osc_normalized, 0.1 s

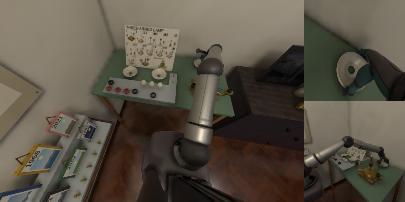R 806 -163 803, 0 0 -100, 99 -12 0, 96, tips 17 -20 119, 21 113 119, 4 105 125, -13 106 121, -28 103 103. Base. Camera 10 163 1426, 49 7 -87, 14 -99 0

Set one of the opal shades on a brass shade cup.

[-0.007, 0.000, 0.056, 0.000, 0.000, 0.013, -1.00, -0.007, -0.004, -0.009, 0.000, 0.000, 0.000, 0.000, 0.000, 0.000, 0.000, 0.000, 0.000, 0.000, 0.000, 0.000, 0.000, 0.000, 0.000]
